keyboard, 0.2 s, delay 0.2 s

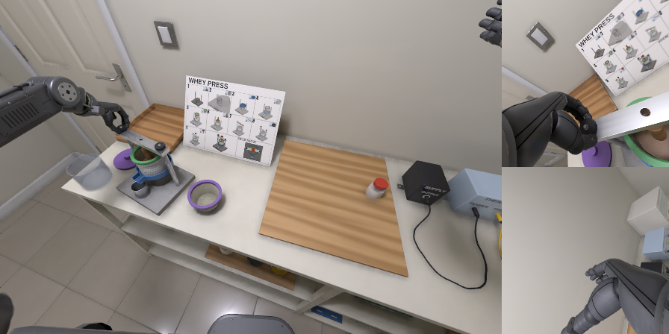R 335 47 370, -24 0 97, 92 33 23, 81, tips 13 -10 103, 18 89 104, 3 90 105, -11 90 102, -24 88 86. L -427 405 524, 0 100 0, -16 0 -99, 21, tips 12 -24 104, 20 -57 105, 6 -58 105, -8 -34 53, -17 -33 48. Base. Camera 1491, 0 75 66, 100 0 0

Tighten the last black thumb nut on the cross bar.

R> a1 L> a1 w1 e8 x15 little 0 0 -2
